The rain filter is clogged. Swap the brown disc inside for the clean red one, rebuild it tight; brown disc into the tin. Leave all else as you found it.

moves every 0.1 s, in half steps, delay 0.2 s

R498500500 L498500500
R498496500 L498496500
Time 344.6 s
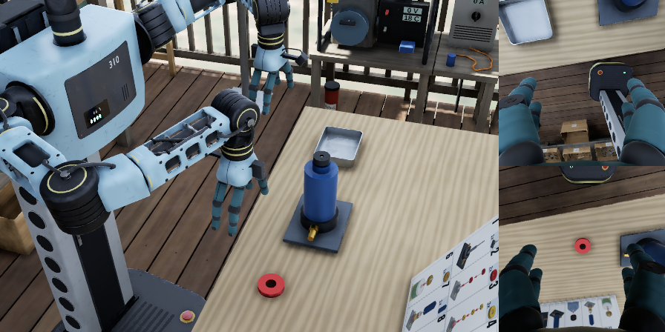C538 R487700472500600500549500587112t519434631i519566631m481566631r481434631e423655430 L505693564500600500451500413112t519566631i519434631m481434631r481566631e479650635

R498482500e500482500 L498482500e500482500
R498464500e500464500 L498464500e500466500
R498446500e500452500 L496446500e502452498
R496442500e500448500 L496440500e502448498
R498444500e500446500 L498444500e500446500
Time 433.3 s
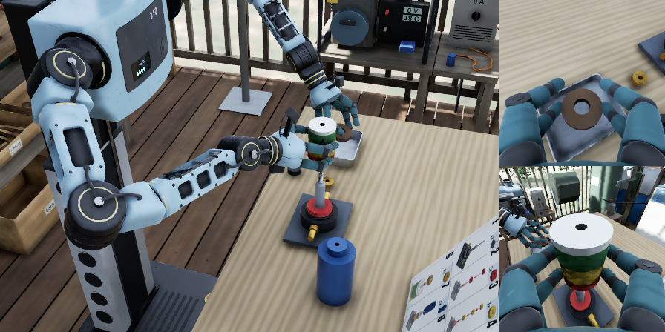C538 R529695512575536556560500420051t518467631i519534631m481534631r481467631e429669433 L553733583548571448426500432044t519530631i519470631m481467631r481534631e484649656

R497568499 Lm500535488
R497556499 Lm500535487r500462487
R497536499 Lm500536487
Lr500461486
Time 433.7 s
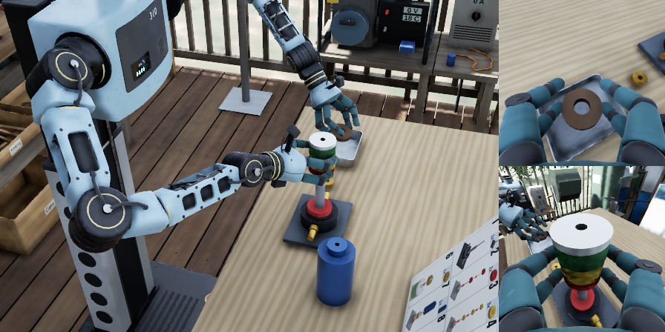C538 R529707512575536556560500420051t518467631i519534631m481534631r481467631e428674436 L553733583548571448426500432044t519530631i519470631m481467631r481534631e484649656

Lm500537486
Lr500460486
Lm500538486r500459485
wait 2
Lm500539485r500458484
L499498498
Lm500540485
hold
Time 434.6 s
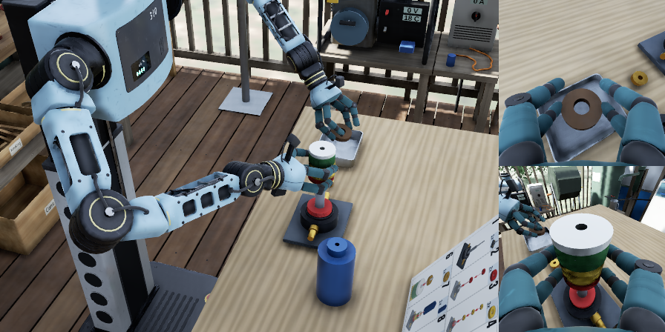C538 R529710512575536556560500420051t518467631i519534631m481534631r481467631e428675436 L553733583548571448426500432044t519530631i519470631m481467631r481533631e484649656

hold
R496506499 L494510502t500507500i500493500m500535488r500464487
R496514499 L492522503t500511500i500489500m500530490r500468490
R496520499 L492532501m500529491r500470491
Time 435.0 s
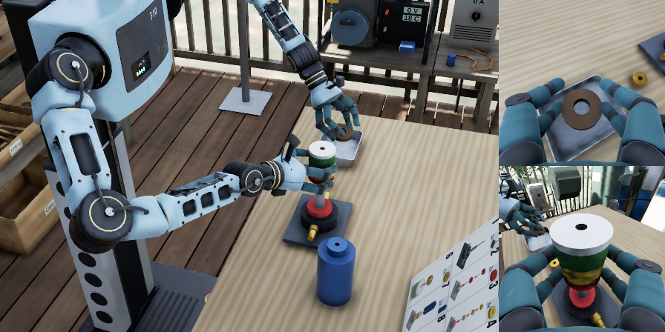C538 R529710512575536556560500420051t518467631i519534631m481534631r481467631e428675436 L553733582548571448426500432047t519531631i519469631m481467631r481533631e484649656

R496520499 L494536500m500528491r500471491
R497520499 L496538501m500527492r500472492
R497518499 L496536501m500526492r500474492
R498512501 L498532501m500525493r500475493
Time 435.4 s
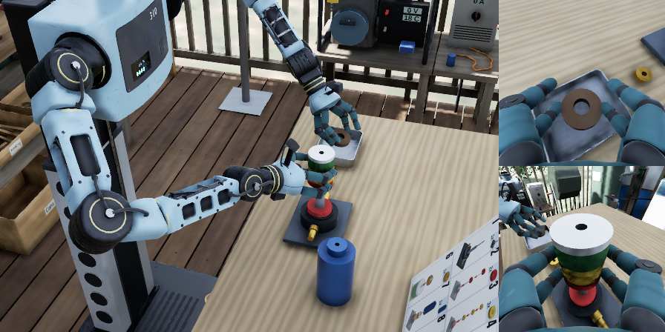C538 R529714512575536556560500420051t518467631i519534631m481534631r481467631e428676437 L552739583548571448426500432065t519541631i519460631m481466631r481533631e485652655

L498528501m500524494r500477494
L498520501m500523494r500478494
Lm500522495r500480495
Lm500520495r500481495
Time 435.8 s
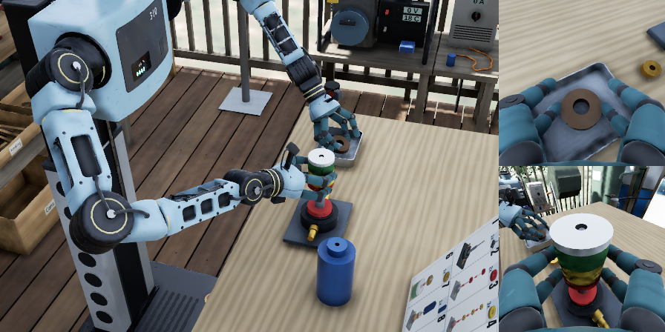C538 R529715512575536556560500420051t518467631i519534631m481534631r481467631e428677438 L552744583548571448426500432065t518541631i519460631m481465631r481533631e485656653

Lm500519495r500482496
Lm500518496r500483496
Lm500517496r500485497
Lm500516497r500486497
Lm500514497r500487497
R496500499 Lm500513498r500488498
Lm500512498r500489498
Lm500510499r500491499
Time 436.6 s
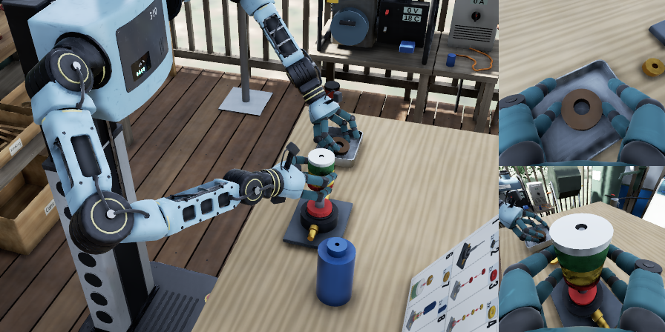C538 R529715512575536556560500420051t518467631i519534631m481534631r481467631e428677438 L552745583548571448426500432065t518541631i519460631m481466631r481534631e485656653

Lm500509499r500492499
Lm500508499r500493499
Lm500507499r500494499
Rt500491500i500506500m500492499r500508499 Lm500506500r500495500
Rt500490500 Lm500504500r500496500
Rt500490500 Lm500503500r500497500
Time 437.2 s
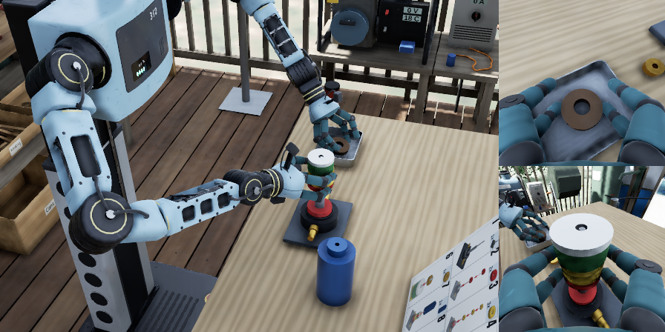C538 R529715512575536556560500420051t518466631i519534631m481534631r481467631e428677438 L552745583548571448426500432065t519541631i519460631m481465631r481535631e485656653

Rt500497500i500505500m500491499 Lm500502500r500498500
Rt500502500i500502500 Lm500501500r500499500
Rt500504500m500493499r500507499 Lm500500499r500500501
Lm500499500r500501500
Lm500498500r500502500
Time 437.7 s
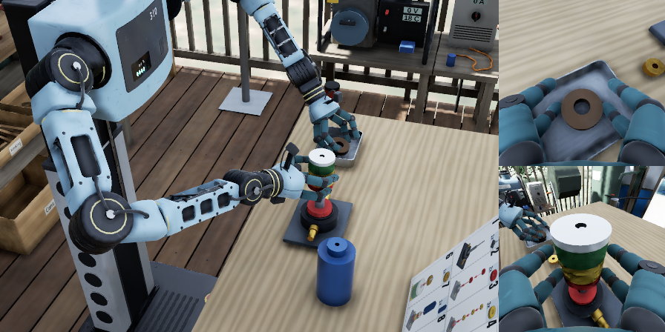C538 R529715512575536556560500420066t518457631i519540631m481534631r481467631e428677438 L552745583548571448426500432065t519541631i519460631m481465631r481536631e485656653

Lm500498500r500502500
Lm500496500r500504500
Lm500496500
hold
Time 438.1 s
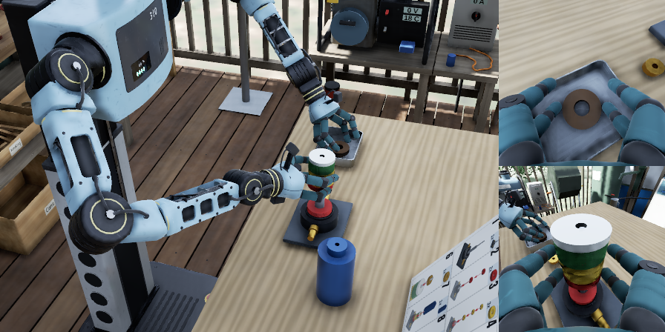C538 R529715512575536556560500420064t518460631i519540631m481534631r481467631e428677438 L552745583548571448426500432065t519541631i519460631m481462631r481538631e485656653

hold
R497506499 Lt500505500i500494500m500494500r500506500
R497514499
R498522501
R498526501 Li500498500
